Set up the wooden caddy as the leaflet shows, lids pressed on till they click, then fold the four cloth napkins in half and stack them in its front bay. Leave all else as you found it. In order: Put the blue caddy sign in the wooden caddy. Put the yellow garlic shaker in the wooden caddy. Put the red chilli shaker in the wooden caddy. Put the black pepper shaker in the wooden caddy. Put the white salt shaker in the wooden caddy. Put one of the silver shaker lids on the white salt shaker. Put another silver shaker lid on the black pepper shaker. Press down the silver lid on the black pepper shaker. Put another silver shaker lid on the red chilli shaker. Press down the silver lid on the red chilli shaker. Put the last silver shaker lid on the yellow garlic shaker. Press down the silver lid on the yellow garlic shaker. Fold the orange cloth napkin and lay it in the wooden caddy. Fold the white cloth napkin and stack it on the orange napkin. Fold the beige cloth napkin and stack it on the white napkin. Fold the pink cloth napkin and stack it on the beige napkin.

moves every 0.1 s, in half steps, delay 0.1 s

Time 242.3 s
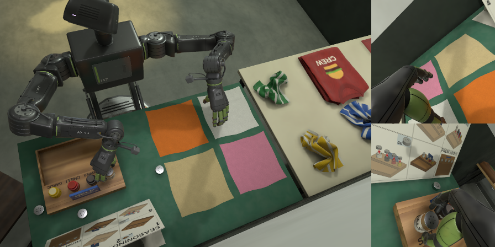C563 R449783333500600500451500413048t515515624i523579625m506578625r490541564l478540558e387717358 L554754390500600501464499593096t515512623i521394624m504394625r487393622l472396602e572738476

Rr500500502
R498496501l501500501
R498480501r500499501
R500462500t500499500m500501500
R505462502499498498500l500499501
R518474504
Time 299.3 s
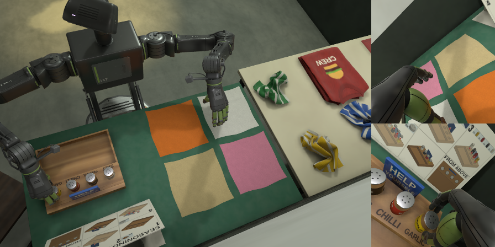C563 R398782313500600500544500410046t515516624i524578625m507578625r491541562l478539557e329741383 L554754390500600501464499593096t515512623i521394624m504394625r487393622l472396602e572738476

Rr500500502
R500496500l500500501
R500488500r499500502
R501480502
R501478502
R501480502t500505500i500495500m500495500
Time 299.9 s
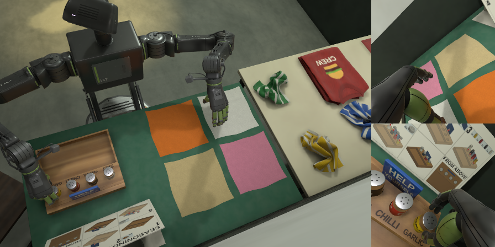C563 R398780313500600500544500410046t515516624i524578625m507577625r490541565l479539560e329741383 L554754390500600501464499593096t515512623i521394624m504394625r487393622l472396602e572738476

R500484500
Ri500495500m500495500
Rt500504500i500496500m500495500
Ri500496500m500495500
Rt500503500i500496500m500495500
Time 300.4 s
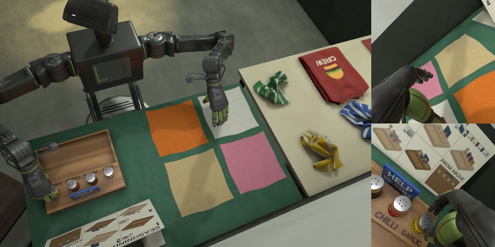C563 R398777313500600500544500410033t515522624i523571625m507570625r490541565l479539560e329741383 L554754390500600501464499593096t515512623i521394624m504394625r487393622l472396602e572738476

Rt500504500i500496500m500495500
Rt500504500i500496500m500495500
Rt500504500i500496500m500495500
Rt500504500i500496500m500495500
Rt500504500i500496500m500495500
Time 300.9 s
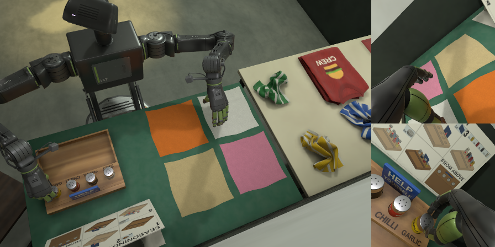C563 R398777313500600500544500410021t515527624i524564625m507562625r490541565l479539560e329741383 L554754390500600501464499593096t515512623i521394624m504394625r487393622l472396602e572738476

Rt500504500i500495500m500495500
Rt500504500i500495500m500495500
R499502503t500504500i500495500m500495500
R499504503t500504500i500495500m500494500
R500504500t500504500i500495500
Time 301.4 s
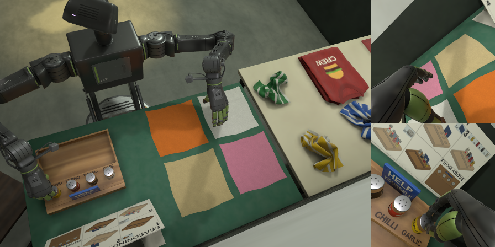C563 R398778313500600500544500410006t515534624i524557626m507553626r490541565l479539560e329741383 L554754390500600501464499593096t515512623i521394624m504394625r487393622l472396602e572738476

R500504500t500505500i500495500
R499498503t500505500i500495500
R499498503t500505500
Rt500505500
Rt500503499i499497499m499498499l500500499
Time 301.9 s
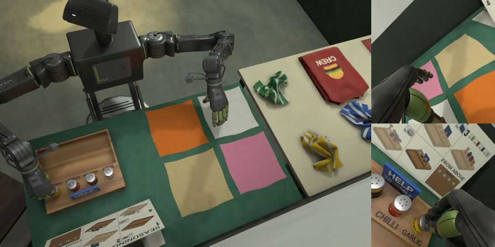C563 R398778313500600500544500410000t516540625i524551626m507551626r490541565l479539560e329741383 L554754390500600501464499593096t515512623i521394624m504394625r487393622l472396602e572738476

Rt500504499r500500498l500501498
hold
Rt501512495i499494497m500495497r500500498l501500498
Rt501511496i499495498r500500497l501501498
Rt500503498i500499499m500499499l501501498
Rt500502499r500500497l500500498
R501504502t500503499r500501498l500500498
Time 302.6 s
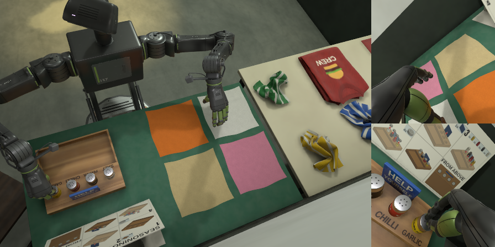C563 R398778313500600500544500410000t515541624i524550625m506550625r490541561l479540555e329741383 L554754390500600501464499593096t515512623i521394624m504394625r487393622l472396602e572738476

R501510502
R499516503t501510497i498495499m500495498
R498520501t503523490i496489495m499489494
R498526501t505534481i495483491m498484490r500500499l500500499
R497532499t505533482r500501498l500501498
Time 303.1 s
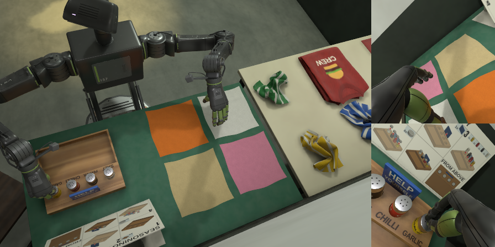C563 R398779313500600499544499410000t515543623i522549625m506548624r490542559l478540554e329741383 L554754391500600500464500593096t515512623i521394624m504394625r487393622l472396602e572738476

R496532500m498486491r500501497
R496534500i496484492l500501498
R496538500r500501498
hold
R496538502
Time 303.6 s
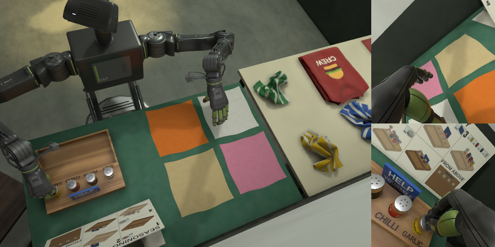C563 R398779313501600498544497410000t515545623i523548624m506547623r490543556l478542551e329741383 L554754391500600500464500593096t515512623i521394624m504394625r487393622l472396602e572738476

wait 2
R496530502
R496518502
R496504502
R498488501
R501472502
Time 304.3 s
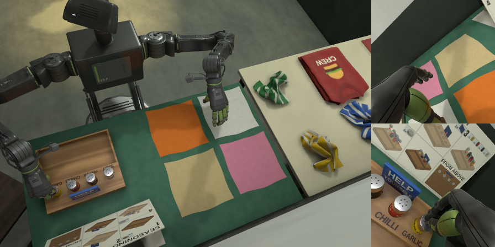C563 R398778313500600500544500410000t515545623i524549625m506547623r490543556l478542551e329741383 L554754390500600501464499593096t515512623i521394624m504394625r487393622l472396602e572738476

R501458502
R499464503
R499476503
R500488500
Rt504527485i495486493m499488493r500501499l500501499
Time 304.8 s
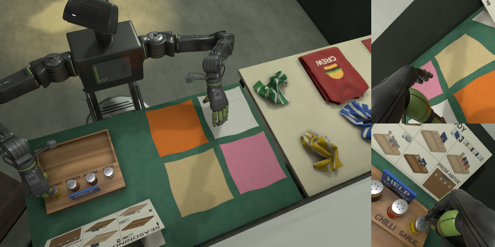C563 R398771313500600500544500410000t515545623i524549625m506547624r490543556l478542551e330739382 L554754390500600501464500593096t515512623i521394624m504394625r487393622l472396602e572738476

Rt502519491i497491496m499493496r500501498l500501498
Rt500510495i498495498m499497498
Rt499500499i498500500m500501501r499501498l500501498
Rt499496500i499500500m501503501r499500500l501500500 Lr500502500
Rm500503501r500499502l501499502 Li501500500m501500500r500520501l501508504
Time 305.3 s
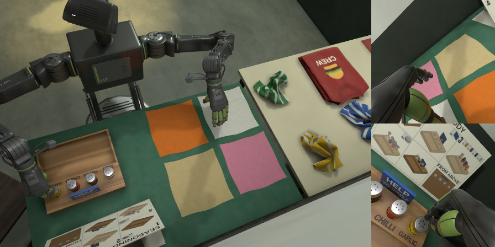C563 R398771313500600500544500410000t515545622i525550625m505548624r490544554l477543549e330739382 L554754390500600501464499593096t515512623i521394624m504394625r487393622l472396602e572738476

Rr500498504l501498504 Li502500500r501552487l503537506
Ri500499500r500498504l501498504 Li502500500m502500500r502561457l507561486
Rr500499503 Lr502540448l506552460
Rm500501501r500500502l501499502 Lr502513462l504525456
Lr501501488l500503475
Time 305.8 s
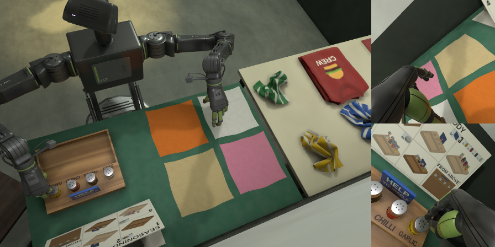C563 R398771313500600500544500410000t515543622i525550626m504550625r490542559l478540554e330739382 L554754390500600501464499593096t515512623i523394624m506394625r490460571l479462571e572738476

Rr500500501 Lr500500498l500500492
R502496504 L498500501t500495501i500507501m500506500r500500497l500499495
R515494510t499494501i501506501m501506501r500499501l500500501 L486504496500502500500t500488501i500515501m500512500
R529492520t499482502i502516502m500515502r500500502l500500502 L471510489500504500500t500487501i501514501m500512500
R547492531500496500500t499476502i500522501m501524501r500500502 L455516481500506500500t500487500i501511500m500512500
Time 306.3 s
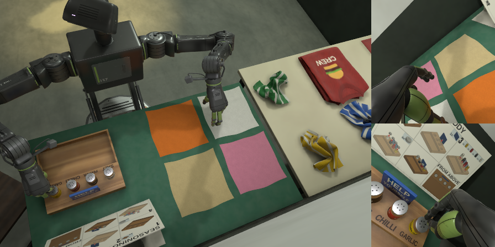C563 R401770315500600500544500410006t514536623i526556627m505557626r490541561l478540555e331739381 L551755389500600501466499594080t515501624i523408626m506405625r490460566l478461560e573738474

R562492539t500481500i499519499m501518499r500500502l500500502 L445520475500506500500t500488500i500511500m500512500
R571494545500496500500t501490500i498512499m501512499r500500502e523488476 L437524473500506500500t500487500i500511500m500512500
R575494550499496498500i499506499r500500502l500500502e527486474 L432526471500508500500t500489500i500509500m500512500
R577498553500494500500i499502499r500500502e534482470 L428526469498508501500t500491500i500503500m500504500r500500499l501500499
R576500551500494500500 L429524471498508501500t500498500i500503500m500504500r500499500l501500500
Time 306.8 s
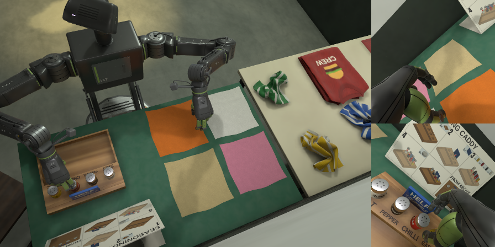C563 R420769327500600500548500412044t514517624i524576626m506576626r490541564l478540558e337736374 L533762381500600500472500596047t515484624i524422626m506422625r490460566l479460560e572738461

R576502551502494499500r500499501l501500501 L429526471500510500500t500496499i500504499m500504499
R575506552502496499500r500499501 L429526471500510500500t501485497i499510498m500510498r500499498l500500498
R575508552500496500500l501499501 L429526471500508500500t499500500i500499500m500501500r499500500l500501500e480494435
R575508552500494500500 L429524471498508501500t500505501m500497501r500500501
R571510550 L434522472498508501500i500495501l500500501
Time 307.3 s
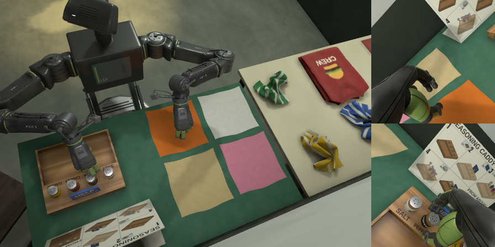C563 R439771340500600500551500414044t515517624i523576625m506577626r490540566l479539560e352733364 L516769373500600501479499598036t515477624i523427625m506427625r490460565l479461559e567738443

R565510547499496498500e558486473 L439522477500506500500i500499500
R550510536499496498500 L451516481500504500500t500501500
R535508526 L465510487498504501500
R518504515500498500500 L481504495
R506498506
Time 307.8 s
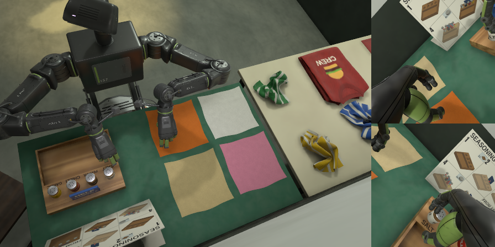C563 R453774350500600500554500416044t515517624i523576625m506577626r490540566l479539560e363731359 L503774367500600500484500599044t515483624i524424625m506424625r490459566l479461560e562739432

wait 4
L501498502
hold
L501498502
hold
hold
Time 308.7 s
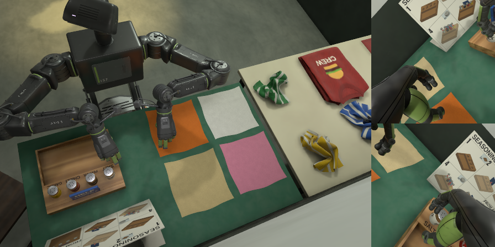C563 R453774350500600500554500416044t515517624i523576625m506577626r490540566l479539560e363731359 L503774367500600500484500599044t515483624i524424625m506424625r490459566l479461560e563739433

hold
B497507500
B493518500
B488531500
B484542500
B481550500
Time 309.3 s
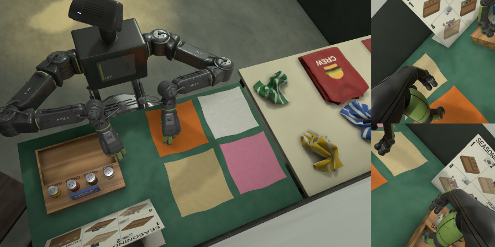C563 R462774358500600500554500416044t515517624i523576625m506577626r490540566l479539560e374730368 L512774375500600500484500599044t515483624i524424625m506424625r490459566l479461560e573739442

B478555500
B477557500
B478555500
B480551500
B483544500
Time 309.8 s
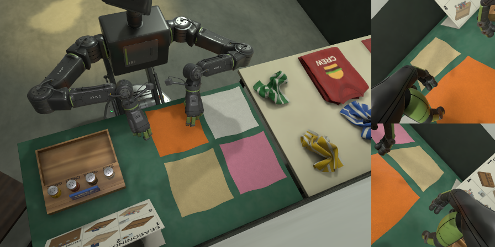C563 R487774381500600500554500416045t515517624i523576625m506577626r490540566l479539560e397731390 L537774398499600500484500599044t515483624i524424625m506424625r490459566l479461560e596739463

B487535500
B491525500
B495512500
hold
hold
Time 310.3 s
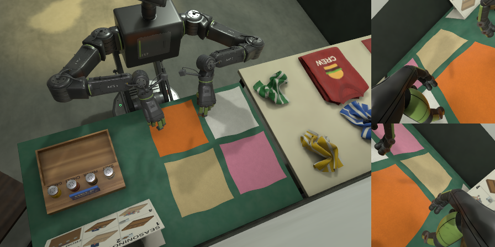C563 R496774389500600500554500416045t515517624i523576625m506577626r490540566l479539560e406731398 L546774406500600500484500599044t515483624i524424625m506424625r490459566l479461560e605739471

hold
hold
hold
hold
hold
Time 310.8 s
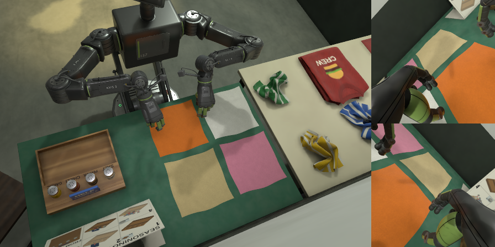C563 R496774389500600500554500416045t515517624i523576625m506577626r490540566l479539560e406731398 L546774406499600500484500599044t515483624i524424625m506424625r490459566l479461560e605739471

hold
R500508500 L498508501
R500518500 L496518500
R500528500 L495528498
R501536497 L495536498
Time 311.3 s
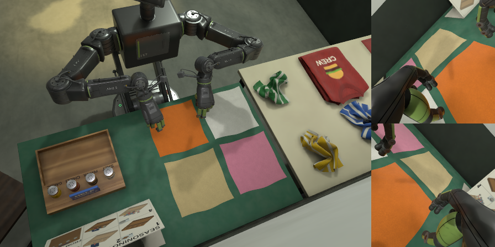C563 R496778388500600500554500416045t515517624i523576625m506577626r490540566l479539560e406733397 L545778405499600500484500599044t515483624i524424625m506424625r490459566l479461560e605741471

R501544497 L496544500
R500546500 L496546500
R500546500 L496546500
R500546500500498500500 L496546500
R499542503 L498544501
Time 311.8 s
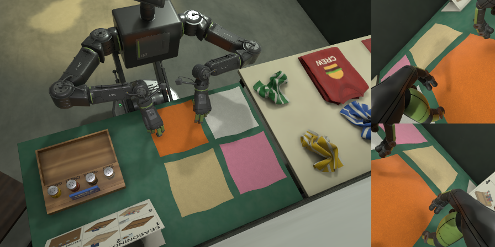C563 R496791387500600500554500416045t515517624i523576625m506577626r490540566l479539560e406740396 L544791405500600500485500599044t515483624i524424625m506424625r490459566l479461560e605748470

R499538503e502512499 L501538502
R499532503e502510499 L501530502e498512501
R499522503 L499522503e497506499
R499510503 L500510500499500498500e500504500
Le499502498
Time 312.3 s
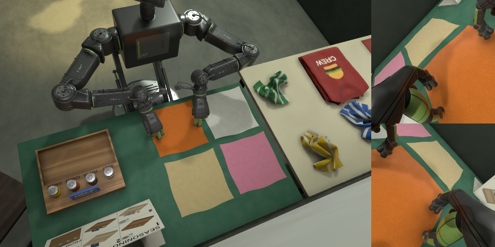C563 R496798387500600500555500416045t515517624i523576625m506577626r490540566l479539560e407743396 L544799405500600500485500599044t515483624i524424625m506424625r490459566l479461560e605752471

hold
L499498503
hold
R500500500 L499500503
R500504500 L499504503
R499506503 L500506500
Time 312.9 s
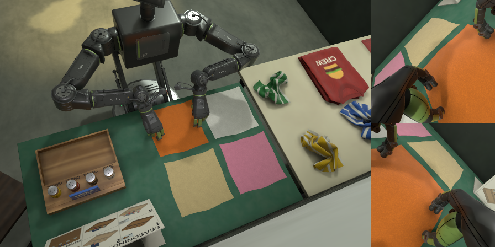C563 R496799387500600500555500416045t515517624i523576625m506577626r490540566l479539560e407744396 L544799405500600500485500599044t515483624i524424625m506424625r490459566l479461560e605752471

R499504503 L500504500
R498504501 L499504503
R498506501 L499506503
R499506503 L499506503
R499506503 L500504500
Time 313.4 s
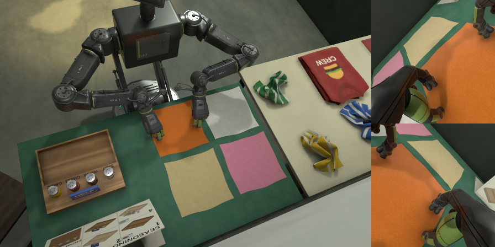C563 R496800387500600499555499416044t514517624i523576625m506576625r490540566l479539560e407744396 L544801405500600500485500599044t515483624i524424625m506424625r490459566l479461560e605753471

Rt501501500m501500500
hold
Rm501501500
hold
L499498503
Rt501502500 L499502503
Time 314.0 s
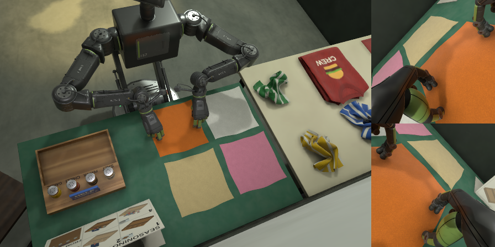C563 R496800387500600500555500416045t515517624i524576625m507576625r490540566l479539560e407744396 L544802405500600500485500599044t515483624i524424625m506424625r490459566l479461560e605753471

Rm500501501 L500504500
L500506500
R499504503i500500501
hold
hold
Lt500499500m501499500
R498506501i500500499
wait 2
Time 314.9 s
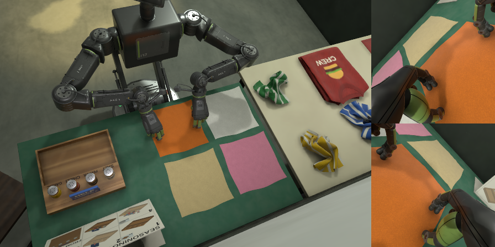C563 R496800387500600499555499416044t515518624i523576625m507576625r490540566l479539560e407744396 L544802405500600500484500599045t515483624i524424625m507424625r490459566l479461560e605753471

Li500499500
Rt501501501
Rt500501500i500501500
Rt500509499i500497500m500496499r500500499l500500499 Lt501490499i500504500m499504499r500500499l500500499
Rt501517497i499492499m500491498r500500497l500500497 Lt501481497i499509499m499509498r500500497l500500497
Rt501522495i499490499m499489497l501500497 Lt502474494i499513498m499512497l501500497
Rt502525493i499489498m499490497r500500497 Lt502476493i499515497m500512497r500500497
R500502500t502517495i500491498m500492498r500500497l501501497 L500506504t499511503i501500501m501497502r500500502l500500502
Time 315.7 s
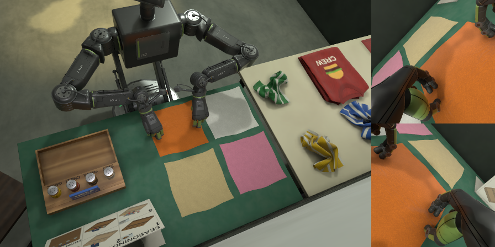C563 R496800387500600500555500416014t516538620i523568624m506566622r490540563l479539557e407744396 L544802404500600499485501599010t517459619i523433624m506436622r490459563l479461557e605754471

R499498503t500503500i500495499m500497500 L499498503500500500500r500500502l500500502
Ri500496500m500498501r500500497l500500498 Li501493502
Rt499499502i500497501m500498501r500501497l500500498 Lt499508501i501494501m500497501r500500501l500500501
Rt500502500i500496500m500497500l500500498 Lt500506501i500496501
Rt500504500i500496500m500496500r500501498l500501498
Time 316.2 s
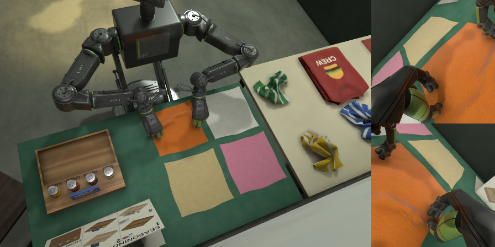C563 R496800387500600500555500416003t516542620i523560624m506560623r490541558l479540553e407744396 L544802404500600499484501599031t515475624i524429626m507429625r490460566l479461559e605753471

Rm500496500r500501498 Lt500506501i500497500
Rt500499501i500499500m500499501l500501499 Li500497500
Rt499496502i500500501r499501499l500501499
Rt499494502i500501501m500501501r499501499 Lt500505500i500501500
Rm500501501r500501501l500500501 Li500502500
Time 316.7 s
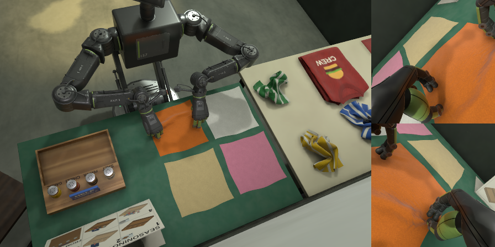C563 R496800387500600500555500416002t516541622i523558624m506558624r490542556l478541551e407744396 L544802404500600499485501599035t515477624i524426626m507429625r490459566l479461559e605753471

Rt500496502r500500502l501499502 Li500502499
Ri501502501m500501501r500499503l501499503 Li500503499
Rt500497501r500499503l501499503
Rt500498501r500499503l500499503
Rt500498500 Li500500501
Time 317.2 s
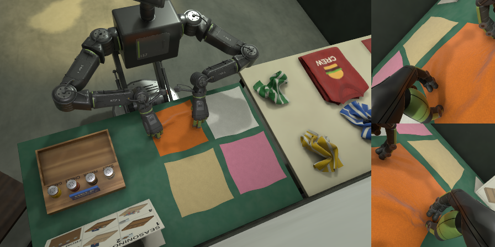C563 R496800387500600500555500416006t516537624i523559625m506559625r490541561l478539556e407744396 L544802404500600499484501599035t515479624i524429625m507428625r490459566l479461559e605753471

Rt500495501i500504501m500503501r500500502l500500502 L499504503t500502501
Rt499491501i500507501m500506501r500499504
Rt500491501i500508501m500507501r500499504l500500502 Lt501502501i500499500
Rt500492500m500507500 L501506502
Rt500494500i501505500m501505500l500500502
Rt500495500i501505500m501504500r500500501
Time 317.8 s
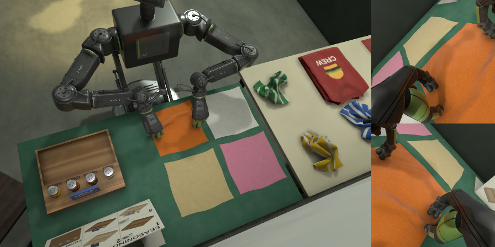C563 R496800387500600500555500416022t515528624i523564625m506566625r490540566l478539558e407744396 L544802404500600500485500599035t515478625i524429626m507428625r490459566l479461559e605753471

R500502500l501500501
R500504500t500497501m500502501
Rt500501500i500501500m499500500 L499504503t501501500
Rt501508499i499497500m499497500r500501498l500500498
Rt501514497i499493499m500494498r500500497
Rt502516496m500493498r500500497l501500497 L499506503
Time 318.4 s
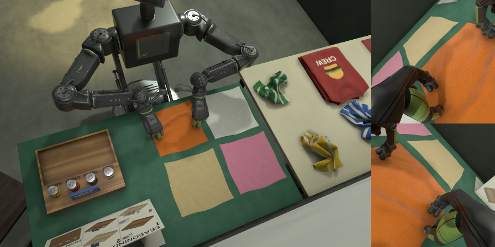C563 R497800387500600500555500416017t516533623i523566625m506564624r490540565l479539558e407744396 L544802404500600500485500599035t515478624i524429626m507428625r490459566l479461559e605753470

Rt501509498i499494499r500500497
R497506504t500500501i500496499m500499500r500500497l501501498
Rt499495502i500497500m500501501r500500497l500500498
Rt499495502i500498500r500500497l500500498 L499504503
Rt499496501m500501501r500501498l500500498 Lt501500501
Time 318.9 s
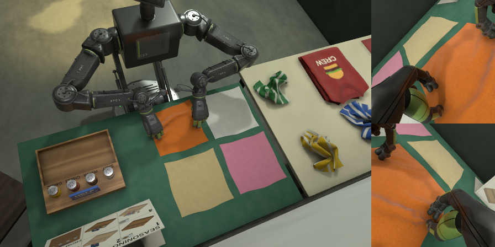C563 R497800387501600499555499416010t516537623i523563625m506561624r490540560l479540554e407745396 L544802404500600500485500599035t515478624i524429626m507428625r490459566l479461559e605753470

Rt499497501m500501501l500501499
Rt500497501r500501501l500500501
Rt500497501i500499500r500500502l500500502 L501506502
Rr500500503l500499503 Lt501500500
hold
Rt500497501r500500502l500500502 L499504503
hold
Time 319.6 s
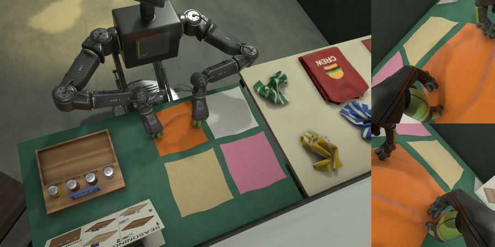C563 R497800387501600499554499416012t515535623i523563625m506562625r491541563l478540557e407745396 L544802404500600500485500599035t515478625i524429626m507428625r490459566l479461559e605753470

Rm500501501r500500502
Rl501500501 L499506503t501500499
hold
L501504502
hold
R497504504 L499504503
L499506503t501499500
R497506504
Lt502498501
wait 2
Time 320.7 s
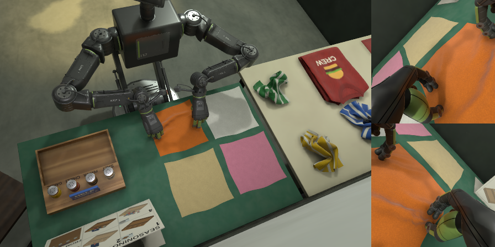C563 R497800387500600499555499416013t515535624i524564625m506562625r491541564l479540558e407745396 L544802404500600499485501599034t515478625i524429626m507428625r490459566l479461559e605754471

hold
L501506502
L501504502
hold
hold
Rl500499501
Lt501499500
L498506501
hold
hold
L501504502
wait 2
Lt501499499
hold
Rr500500501 L498506501
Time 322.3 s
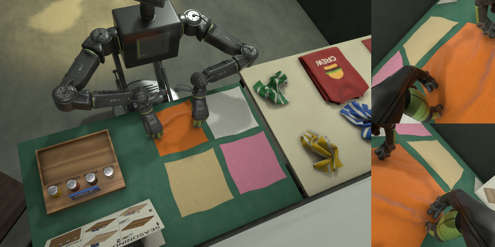C563 R497800387500600499555499416013t515535624i524563625m506562625r491541565l479539559e407745396 L544802404500600500485500599035t515478624i524429626m507428625r490459566l479461559e605754471

Rt500496500i500499500
Rt500496501l500500501
hold
Rt499497501i500498500
Rt499496501 Lt500498501
Li500499500
Rt499495501
Ri500498500 L501506502
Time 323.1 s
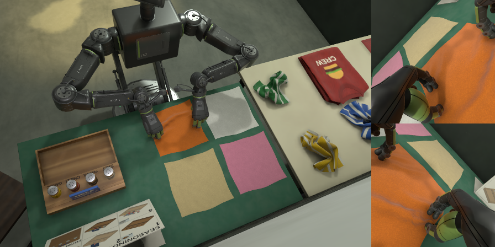C563 R497800387501600499554499416016t515531624i524562626m506562625r491541566l479539560e407745396 L544802404500600500485500599034t515477625i524428625m507429625r490459566l479461559e605754470

Rt499495501
Rt499495501i500497500 L501504502
R497506504t499495501m501501500
Rt499495501 Lt501500500
R498506505i500498499
Rm499500500 L501506502
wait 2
Ri500501500m500499500
L499504503
hold
Rt501495501i500501500
Rm500498500
L501506502
hold
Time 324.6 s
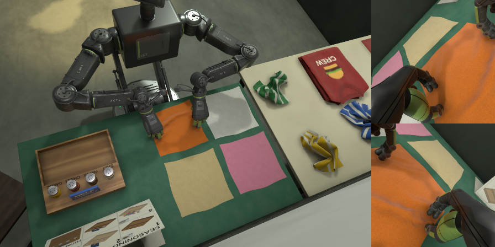C563 R497800387500600499555499416016t515531624i524562625m506562625r491541566l479539560e407744396 L544802404500600500484500599034t515477625i524428625m507428625r490459566l479461559e605754471

hold
R497506504 L499504503
Rt501495501
Lt500501500
hold
L501506502
hold
Rt502495501
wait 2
Lt499501500
L499504503
hold
Rt502495502m501500500
Rm501500500 L501506502i500501500
Rm500501500
Rm499500500
Rm499500500
R497504504 Lm499500500
Rt501493501
R499506503
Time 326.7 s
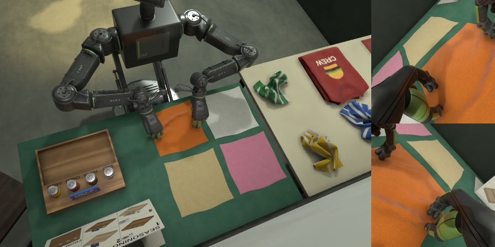C563 R496800387500600500555500416015t515532625i524562625m506562625r491541566l479539560e407744396 L544802404500600500484500599034t515478624i524429625m506429625r490459566l479461559e605754471

R500506504 L500504504
hold
Lt500500501
L501506502m501500500
Rt500502499i500499500m500499499 Li500499500
Rt501515495i499494498m500493497r499500499l500501498
Rt503526490i498488496m500488495r499500497l501500497 L502506504
Rt504530486i498485494m499487494l501500497
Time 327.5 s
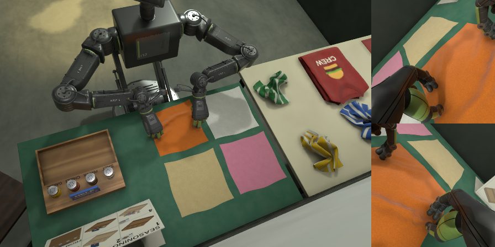C563 R496800387500600500555500416000t516544621i523558624m506556623r490541564l479539558e407745396 L544802404500600500485500599034t515477625i524428625m507429625r490459566l479461559e605754471

Rt502519491i498489496r500500497l501500497
Rt502515493i498491497m499492496r500500497 Li500501500
R498504501t502513494m500493497l500500498 Lt500500499
Rt501510496i499493498m500493498r500501497l500500498 L501504502
R498506501t501507497i500494498m500495498l500501498
Rt501504499i500495499m500496499r500501497l500501498 L501506502t500501500
